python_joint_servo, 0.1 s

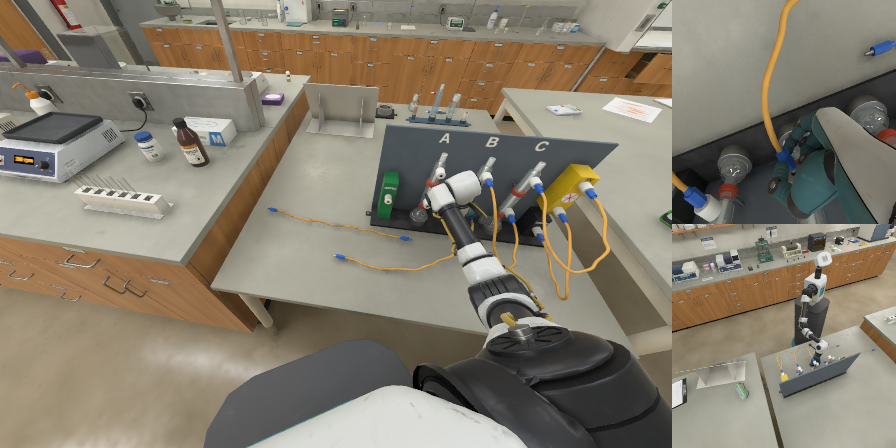R joints 19 40 76 11 -85 -97, 410 -652 130, 4 -91 -41, 13 41 -90, 2, tips 20 35 104, 19 59 108, 7 45 63, -10 43 56, -22 42 51. Torso joints 371. Base. Head -19 49. Camera 72 -30 708, 61 -22 -76, -33 -94 0
arm.servo_j([0.328, 0.699, 1.320, 0.187, -1.483, -1.693])
arm.gripper.move(0.002)
arm.move_thumb(0.020, 0.035, 0.104)
arm.move_index(0.019, 0.059, 0.108)
arm.move_middle(0.007, 0.045, 0.063)
arm.move_ring(-0.010, 0.043, 0.056)
arm.move_little(-0.022, 0.042, 0.051)
torso.move(0.371)
base.move(0.000, 0.000, 0.000)
head.move(-0.336, 0.849)

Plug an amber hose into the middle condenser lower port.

arm.servo_j([0.358, 0.691, 1.294, 0.173, -1.468, -1.706])
arm.gripper.move(0.000)
arm.move_thumb(0.020, 0.052, 0.095)
arm.move_index(0.022, 0.041, 0.096)
arm.move_ring(-0.011, 0.043, 0.056)
arm.move_little(-0.021, 0.041, 0.052)
head.move(-0.338, 0.849)
